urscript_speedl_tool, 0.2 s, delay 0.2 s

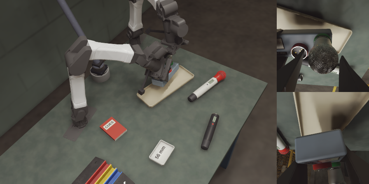R 37 1022 950, 43 78 45, -84 17 52, 62. L 76 956 1052, 14 98 -16, 71 1 70, 64. Camera 1960, -5 76 65, 100 7 0

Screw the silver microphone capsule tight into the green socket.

speedl(in_tool([0.000, 0.000, 0.000, 0.00, 0.00, 0.00]), a=5) # right
rq_move(79) # right
speedl(in_tool([-0.008, 0.004, 0.000, -0.05, 0.00, -1.95]), a=5) # left
rq_move(38) # left
